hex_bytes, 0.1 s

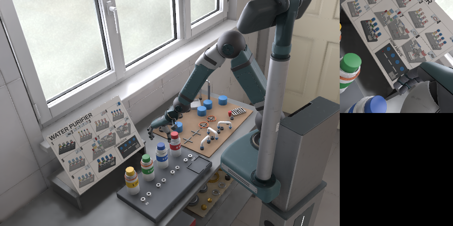R -105 973 1191, 1 100 2, -93 0 36, 72, tips 15 3 125, 21 90 126, 4 90 126. Base. Camera 1166, -4 57 82, 100 6 0

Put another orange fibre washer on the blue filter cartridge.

6D57C280B80480B8B13F7800800800800800800800800800800800800
